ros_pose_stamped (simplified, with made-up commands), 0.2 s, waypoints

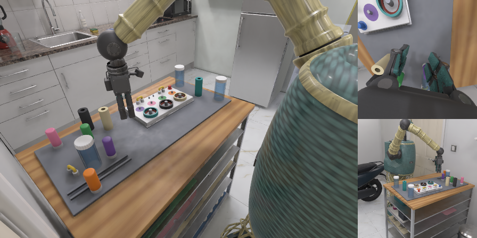R 670 33 154, 0 0 -100, -80 59 -1, 49. Base. Camera 168 403 546, 47 -65 -60, -82 -57 -2
pose: {position: {x: 0.6704, y: 0.0334, z: 0.1538}, orientation: {x: -0.451, y: 0.893, z: -0.002, w: 0.001}}
gripper: {position: 0.0495}
base: {forward: 0.0000, left: 0.0000, turn_left: 0.000}

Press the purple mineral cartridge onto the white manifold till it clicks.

pose: {position: {x: 0.6683, y: 0.0834, z: 0.1556}, orientation: {x: -0.470, y: 0.883, z: -0.002, w: 0.001}}
